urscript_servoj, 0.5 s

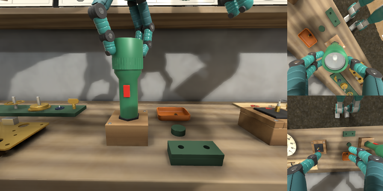R joints 132 79 -71 118 120 -99 -17, 401 -183 241, 0 2 -100, 1 100 2, 69, tips 0 -44 145, 12 42 146, -12 43 146. L joints 121 47 -64 103 -76 102 -134, 447 33 184, 0 1 -100, -77 63 0, 54, tips 0 36 145, 12 -36 146, -12 -33 146. Torso joints 381. Base. Head 0 14. Camera 188 0 155, 97 0 -24, 0 -100 0
servoj([2.2979, 1.3827, -1.2446, 2.0675, 2.0891, -1.7266, -0.3043]) # right
rq_move(115) # right
set_thumb([0.000, -0.044, 0.145]) # right
set_index([0.012, 0.042, 0.146]) # right
set_middle([-0.012, 0.043, 0.146]) # right
servoj([2.1191, 0.8256, -1.1169, 1.7967, -1.3309, 1.7753, -2.3449]) # left
rq_move(146) # left
set_thumb([0.000, 0.036, 0.145]) # left
set_index([0.012, -0.036, 0.146]) # left
set_middle([-0.012, -0.033, 0.146]) # left
set_torso([0.381])
set_base([0.000, 0.000, 0.0000])
set_head([-0.0010, 0.2435])

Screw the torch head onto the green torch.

servoj([2.3028, 1.3827, -1.2419, 2.0658, 2.0919, -1.7307, -0.3030]) # right
rq_move(114) # right
set_thumb([0.000, -0.043, 0.145]) # right
servoj([2.2132, 0.8457, -1.1584, 1.7638, -1.2560, 1.7690, -2.3509]) # left
rq_move(83) # left
set_thumb([0.000, 0.052, 0.145]) # left
set_index([0.012, -0.050, 0.146]) # left
set_middle([-0.012, -0.051, 0.146]) # left
set_torso([0.380])
set_base([0.000, 0.000, 0.0004])
